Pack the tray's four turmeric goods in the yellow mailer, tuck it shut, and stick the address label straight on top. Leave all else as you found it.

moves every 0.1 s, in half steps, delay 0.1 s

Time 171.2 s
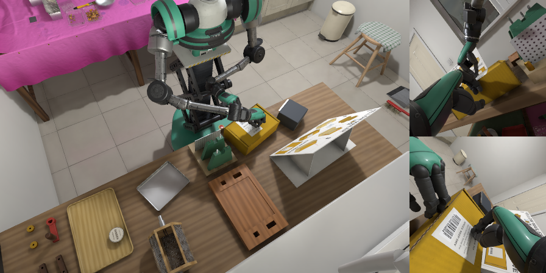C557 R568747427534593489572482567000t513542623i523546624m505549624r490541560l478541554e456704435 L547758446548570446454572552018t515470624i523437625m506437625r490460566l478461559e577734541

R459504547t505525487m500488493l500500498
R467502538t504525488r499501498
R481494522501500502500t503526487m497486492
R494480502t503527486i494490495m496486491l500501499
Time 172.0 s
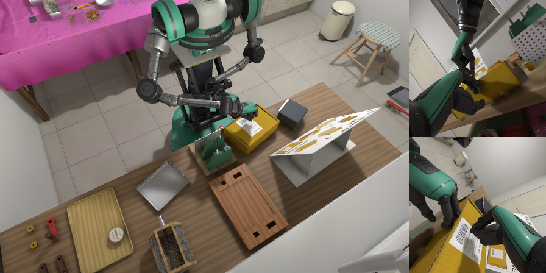C557 R561743430534593489572482567000t515549621i525547624m506549624r490543557l478542552e448701435 L547758446548570446454572552019t515470624i523437625m506437626r490460566l478461559e577734541

R517514420t501495501i500502501m501500501r500501498
R511520451i500502501m501501501r500500501l501500501
R504520478t500496500r500499503l501498503
R499514496r500498504
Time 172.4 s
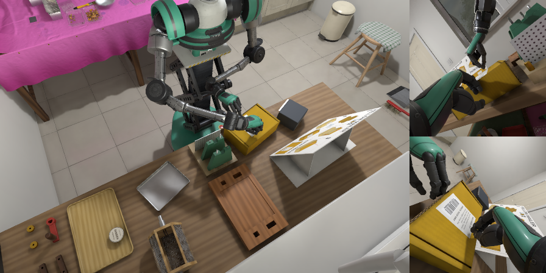C557 R564745413534594489572482567000t515545622i525549625m505550626r490544555l478543550e457701434 L547758446548570446454572552019t515470624i523437625m506437625r490460566l478461559e577734541

R489508511l501499503
R478506525r500499502
R465508539e452500505
R457508547i501501500e440498508
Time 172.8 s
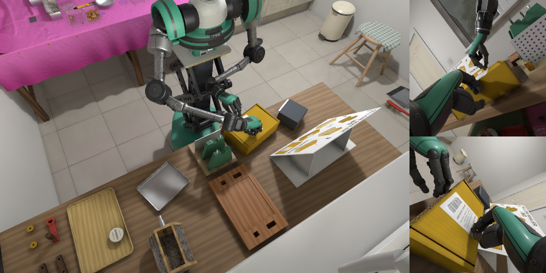C557 R563747414534593489572482567000t514544621i524549625m505550625r490542559l479541554e455702434 L547758446548570446454572552019t515470624i523437625m506437625r490460566l478461559e577734541

R452508553e439498511
R455508554l500499501
R461508548
R467508538 Lm500500499
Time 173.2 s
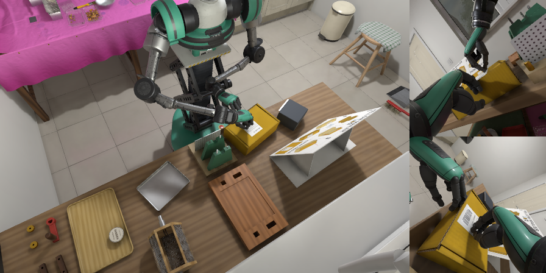C557 R554747424534593488572482567000t514544621i525549625m505550625r490541560l479540554e442701436 L547758446548570446454572552019t515470624i523437625m506437625r490460566l478461559e577734541

R479506522
hold
hold
hold
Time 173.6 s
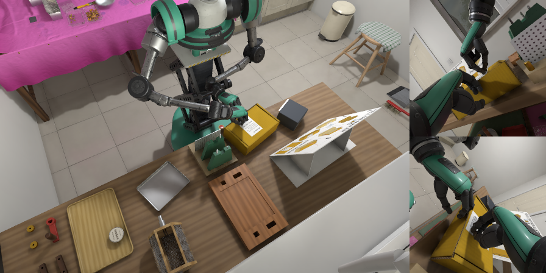C557 R549747429534593489572482567000t515544621i525549625m505550625r490541560l478540555e437701438 L547758446548570446454572552018t515470624i523437625m506437624r490460566l478461559e577734541

R491506513 Lm500499501
R486504523
R495494520
R512482513 Lm500499501
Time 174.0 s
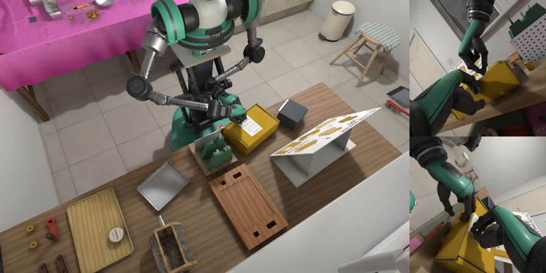C557 R547747432534593489572482567000t515544621i525549625m505550625r490541560l478540555e435700438 L547758446548569446454572552018t515470624i523437625m506437625r490460566l478461559e577734541

R528484511
R534498509
R523514508i499499500m501500500
R508520506
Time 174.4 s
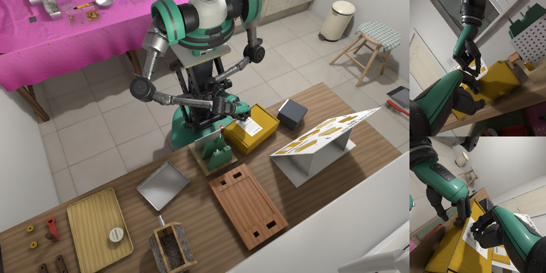C557 R553746434534593489572482567000t515544621i525550625m505550625r490541560l478540555e439701437 L547758446548570446454572552018t515470624i523437625m506437625r490460566l478461559e577734541

R494514510m500499500
R487504514
R498494515
R513482511
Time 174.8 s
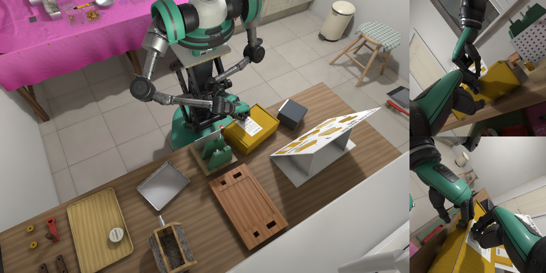C557 R552747436534593489572482567000t515543622i524550625m505549625r490541560l478540555e439702438 L547758446548569446454572552019t515470624i523437625m506437626r490460566l478461559e577734541

R529484509
R534498509i500499500
R522512506
R507518504 Lm500500499
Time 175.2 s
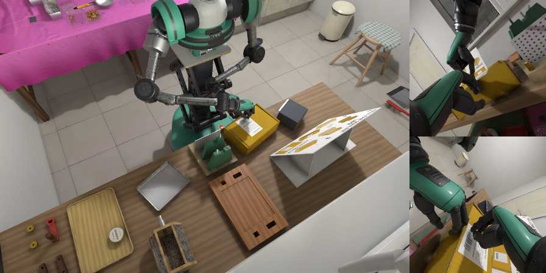C557 R558746438534593489572482567000t515543622i525550626m505549625r490541560l478540555e443703437 L547758446548570446454572552019t515470624i523437625m506436626r490460566l478461559e577734541

R495514512i499498499
R488506516t499501501e484494500
R489506513m501500500
hold
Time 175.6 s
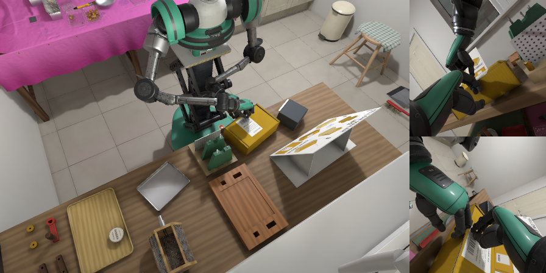C557 R557747440534593489572482567000t515543622i524549625m505549625r490541560l478540555e443703437 L547758446548570446454572552019t515470624i523437625m506436625r490460566l478461559e577734541

hold
Rm500499499 Lm500500501
R498502501 L501498502
R498484501t500500499 L497490513
R495462497i501500500m500500499r500500501 L495478528t500503500i501496501m500497500
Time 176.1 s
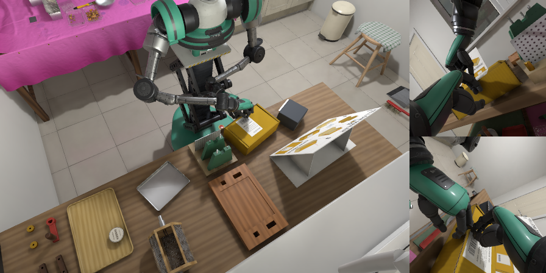C557 R557747440534593489572482567000t515543623i525550625m506550625r490541560l478540555e442703437 L547758446548570446454572552019t515470624i523437625m506436626r490460566l478461559e577734541

R489436484t499490502i502508502m500510502r500500502l501500501 L500456537t500508500i501491501m500491500
R481422470t499473503i502526503m500526503l501499502 L507434540t500514500i500486500m500486500e526492518
R473422454t499462501i501536501m500536501r500500502l501499503 L515420531t500517500i500483500m500483500e530490510
R469432446t500469499i499527499m500526499r500500502 L522416519500500500500t500518500i500482500m500483500e526490505
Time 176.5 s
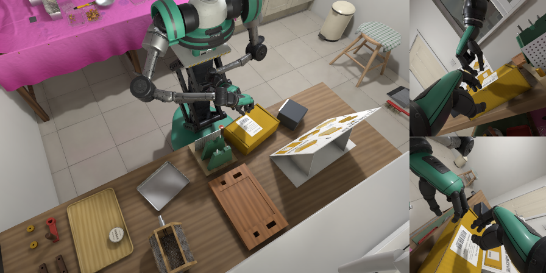C557 R554733436534593489572482567023t514527625i527565628m506566628r490541562l479539556e440698435 L547747454547570446454572552039t515480625i524426626m506426626r490460566l478461559e580733545

R473448454i498517498m500517498r500500502l500500502 L524416512e517494508
R480464466t500494499i498507498r500500502 L522420513e501502518
R489482484t500499500i498504499l500500501 L516440512e496504516
Rr500499501l500500501 L508468508
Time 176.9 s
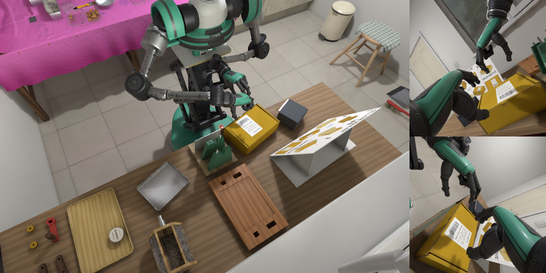C557 R549723427534593489572482567070t514504623i525588626m506589626r490541564l479539559e437693434 L552730457547570446454571553069t515495625i524411626m506412626r490460566l478461559e584732547

R500498500t501501501m501500499r500499501 Lm500499500
Rt501500501 L501498498
Rr500500501
L500500500
